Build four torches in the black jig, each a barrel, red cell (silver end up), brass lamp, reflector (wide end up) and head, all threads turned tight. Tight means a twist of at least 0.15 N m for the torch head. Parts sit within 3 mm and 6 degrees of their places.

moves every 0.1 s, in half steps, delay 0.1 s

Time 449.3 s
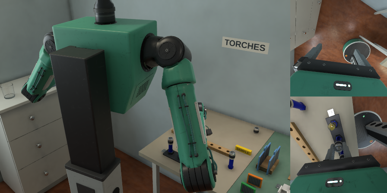C526 R548701506500600500413500450026e528655416 L401670640500600500589501455110e351644567

R498500501500624500500e352530555
R498500501500616500500
R498500501500574500500
hold
R500500500e503504501
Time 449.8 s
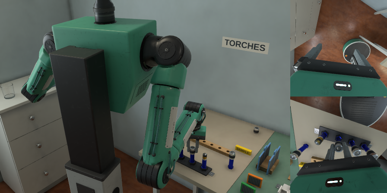C526 R547701506501600499403501526026e501659427 L400670640500600500589500455110e351644567

Re508504499
R500500500501498502500
hold
R498500501500490500510e502502504
R500500500500450500508e509500496
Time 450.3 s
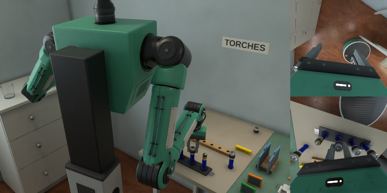C526 R547701506501600499403501523034e501660427 L401670640500600500589500455110e351644567

R500498500501404502500
R502498499501380502500
R503500497500376500500
R503500497502376499500e649466453
R499498498501376502500
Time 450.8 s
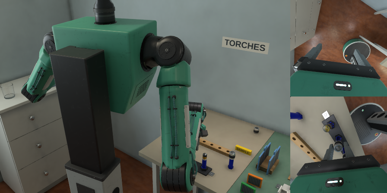C526 R548701506501600500428501431034e528655416 L401670640500600500589501455110e351644567

R500498500501376502500e655454481
R500498500501376502500
R501498497500376500500
R501500497500376500500
R499500498501376502500e606448521
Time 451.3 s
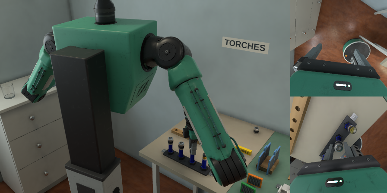C526 R548701506501600500520500402034e558645414 L401670640500600500589501455110e351644567

R499498498501376502500
R499498498501378502500
R500498500500378500500
R500498500500376500500
R499498498500376500500
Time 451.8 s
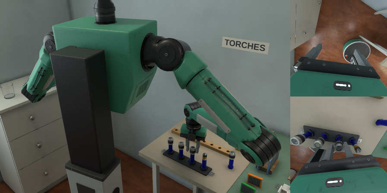C526 R548701507500600500599500486034e587630424 L401670640500600500589501455110e351644567

R501500497500376500500
R501500497500376500500
R499498498500376500500
R499498498501376502500
R499498498500376500500
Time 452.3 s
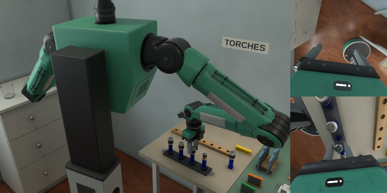C526 R548701506500600500564500577034e597623431 L401670640500600500589501455110e351644567

R499498498500376500500
R499498498500376500500
R501500497500392500487
R499500498500476500500
R499500498500566500500
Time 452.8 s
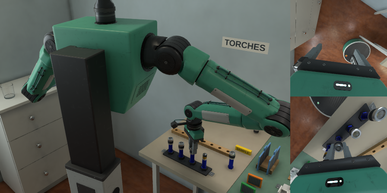C526 R548701506500600499474501597026e603617438 L401670640500600500589501455110e351644567

R499500498500614500500
R497500499500624500500e473526472
R497500499500624500500
R499500498503624501500
R499500498503626501500
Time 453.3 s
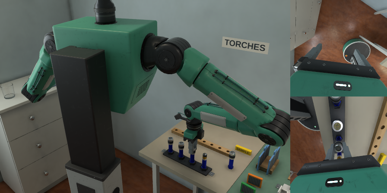C526 R548701506500600500573500569026e596623431 L401670640500600500589501455110e351644567

R499500498500626500500
R498500501500624500500
R498500501500624500500
R499500498501624502500
R499500498501624502500e423546461
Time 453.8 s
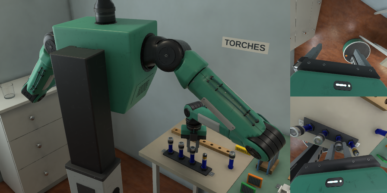C526 R548701506500600500597500474026e587630424 L401670640500600500589501455110e351644567

R499500498500624500500
R497500499500624500500
R497500499500624500500
R497500499500624500500
R497500499500624500500
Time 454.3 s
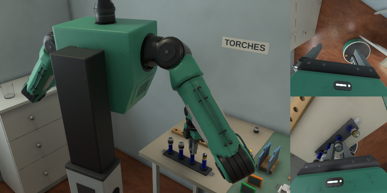C526 R548701506500600500507500400026e556646414 L401670640500600500589501455110e351644567

R499500498500624500500e360552502
R500500500501624502500
R498500501501624502500e352542529
R498500501500624500500
R498500501500624500500e353530557
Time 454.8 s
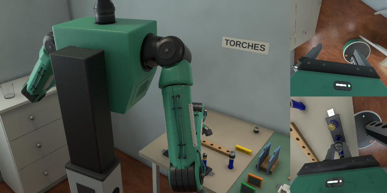C526 R548701506501600500413500450026e519657419 L401670640500600500589501455110e351644567

R498500501500624500500
R498500501503616501500e371514576
R498500501503574501500
R500500500501528502500
hold
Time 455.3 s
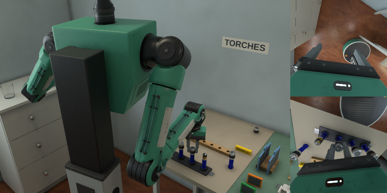C526 R547701506501600500403501526026e493660432 L401670640500600500589500455110e351644567

hold
R499500503500448500510e538498478
R499500503500398500508
R500500500500376500500e630486426
R503500497503376501500
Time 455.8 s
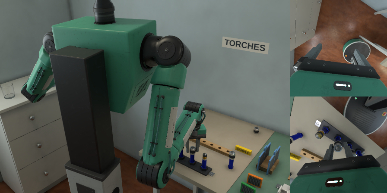C526 R547701507501600499402501480034e501660427 L400670640500600500589500455110e351644567

R501498497501376502500e652472443
R499498498501374502500
R500498500500376500500
R500498500501376502500e649452488
R500498500501376502500
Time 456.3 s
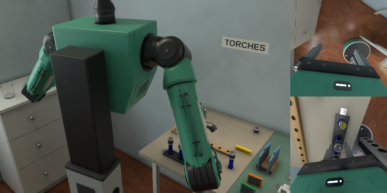C526 R547701507501600500486500401034e547649414 L401670640500600500589500455110e351644567

R501500497501376502500
R501500497501376502500e613448516
R501498497500376500500
R499498498500378500500
R499498498501378502500
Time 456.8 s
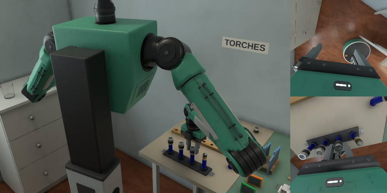C526 R548701506500600500583500445034e577636419 L401670640500600500589501455110e351644567

R499498498501376502500
R499498498500376500500
R499500498500376500500
R500500500500378500500
R499498498500376500500
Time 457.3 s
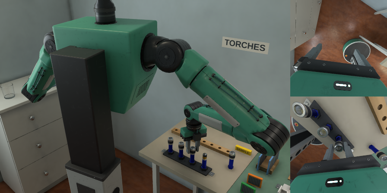C526 R548701506500600500586500551034e594625429 L401670640500600500589501455110e351644567

R499498498501376502500
R501498497500376500500
R501500497500376500500
R499498498500376500500
R499498498500392500487
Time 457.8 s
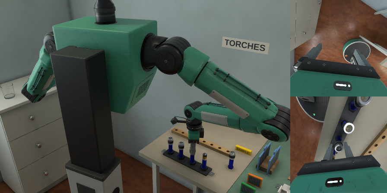C526 R548701506500600499491501600034e602619436 L401670640500600500589501455110e351644567

R498498501500476500500
R499500498501566502500
R499500498501614502500e475520471
R497500499500624500500
R497500499500626500500
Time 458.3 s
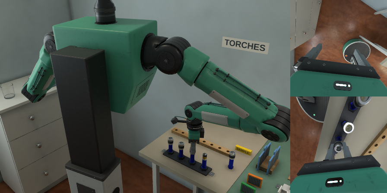C526 R548701506500600499536501593027e598621433 L401670640500600500589501455110e351644567

R499500498500624500500
R499500498500624500500
R499500498500624500500
R499500498500624500500
R499500498501624502500
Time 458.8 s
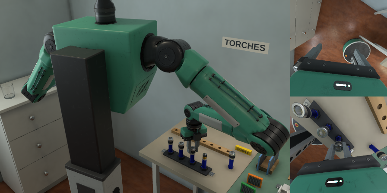C526 R548701506500600500600500508027e589629425 L401670640500600500589501455110e351644567

R499500498500624500500
R497500499500624500500
R497500499500624500500e403556465
R497500499501624502500
R497500499501624502500
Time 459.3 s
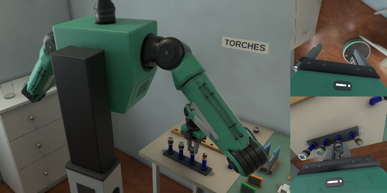C526 R548701506500600500550500413027e566641416 L401670640500600500589501455110e351644567

R498500501501624502500
R498500501500624500500
R500500500502624499500
R500500500502624499500e352544520
R500500500500622500500
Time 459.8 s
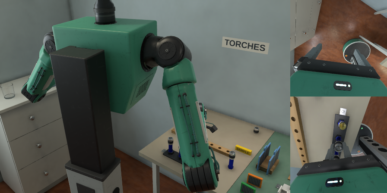C526 R548701506501600500444500417027e530654415 L401670640500600500589501455110e351644567

R498500501501624502500e352532551
R498500501503624501500
R498500501502622499500e359516576
R498500501500616500500
R500500500501574502500e424504558
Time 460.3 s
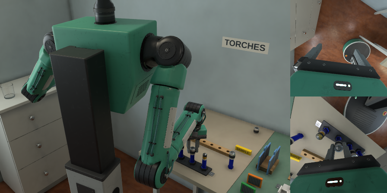C526 R548702506501600500400501503027e499660428 L401670640500600500589500455110e351644567

R500500500501528502500
hold
hold
R500500500500450500510
R500500500500402500508e607498429
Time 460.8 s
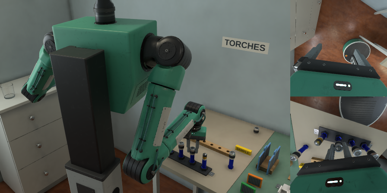C526 R547702507501600499401501514030e493660433 L401670640500600500589500455110e351644567

R502500499500380500500
R502500499503378501500e646480428
R500498500503376501500
R499498498501376502500
R499498498501378502500e650460470
